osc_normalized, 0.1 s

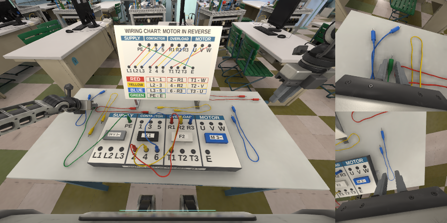R 411 -398 216, 0 1 -100, 0 -100 -1, 21. L 560 432 21, 67 -3 -74, -3 -100 0, 21. Base. Head 0 50. Camera 117 0 494, 64 0 -77, 0 -100 0

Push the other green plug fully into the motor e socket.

[0.000, 0.000, 0.000, 0.000, 0.000, 0.000, 0.61, 0.000, 0.000, 0.000, 0.000, 0.000, 0.000, 0.78, 0.000, 0.000, 0.000, 0.000, 0.000]
